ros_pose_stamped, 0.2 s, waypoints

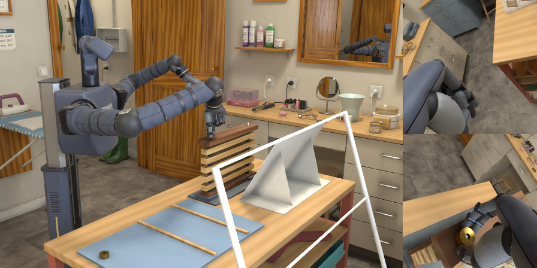R 571 -152 259, 0 0 -100, -7 100 0, 26, tips 15 26 124, 23 67 125, 6 66 125, -10 40 66, -21 39 60. L 423 430 274, 3 0 -100, -100 3 -3, 0, tips 21 -44 80, 17 -47 124, 6 -44 74, -10 -40 66, -22 -39 60. Base. Camera 760 -1720 687, -14 96 -26, 99 14 0
right_pose: {position: {x: 0.5711, y: -0.1517, z: 0.2589}, orientation: {x: -0.034, y: 0.999, z: 0.002, w: 0.001}}
right_gripper: {position: 0.0260}
right_thumb: {thumb_x: 0.0151, thumb_y: 0.0257, thumb_z: 0.1240}
right_index: {index_x: 0.0235, index_y: 0.0670, index_z: 0.1254}
right_middle: {middle_x: 0.0062, middle_y: 0.0663, middle_z: 0.1253}
right_ring: {ring_x: -0.0096, ring_y: 0.0404, ring_z: 0.0659}
right_little: {little_x: -0.0211, little_y: 0.0387, little_z: 0.0597}
left_pose: {position: {x: 0.4229, y: 0.4298, z: 0.2740}, orientation: {x: -0.698, y: 0.716, z: -0.012, w: 0.011}}
left_gripper: {position: 0.0000}
left_thumb: {thumb_x: 0.0209, thumb_y: -0.0443, thumb_z: 0.0804}
left_index: {index_x: 0.0173, index_y: -0.0473, index_z: 0.1244}
left_middle: {middle_x: 0.0061, middle_y: -0.0438, middle_z: 0.0743}
left_ring: {ring_x: -0.0103, ring_y: -0.0403, ring_z: 0.0663}
left_little: {little_x: -0.0222, little_y: -0.0391, little_z: 0.0596}
base: {forward: 0.0000, left: 0.0000, turn_left: 0.000}

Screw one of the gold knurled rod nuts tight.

right_pose: {position: {x: 0.5702, y: -0.1511, z: 0.2590}, orientation: {x: -0.164, y: 0.986, z: 0.002, w: 0.000}}
right_gripper: {position: 0.0221}
right_thumb: {thumb_x: 0.0150, thumb_y: 0.0286, thumb_z: 0.1240}
right_index: {index_x: 0.0235, index_y: 0.0687, index_z: 0.1254}
right_middle: {middle_x: 0.0062, middle_y: 0.0620, middle_z: 0.1253}
right_little: {little_x: -0.0208, little_y: 0.0386, little_z: 0.0598}
left_pose: {position: {x: 0.4225, y: 0.4301, z: 0.2738}, orientation: {x: -0.698, y: 0.716, z: -0.012, w: 0.010}}
left_thumb: {thumb_x: 0.0209, thumb_y: -0.0438, thumb_z: 0.0803}
left_index: {index_x: 0.0165, index_y: -0.0485, index_z: 0.1248}
left_middle: {middle_x: 0.0063, middle_y: -0.0431, middle_z: 0.0749}
left_ring: {ring_x: -0.0103, ring_y: -0.0404, ring_z: 0.0662}
base: {forward: 0.0000, left: 0.0001, turn_left: 0.000}
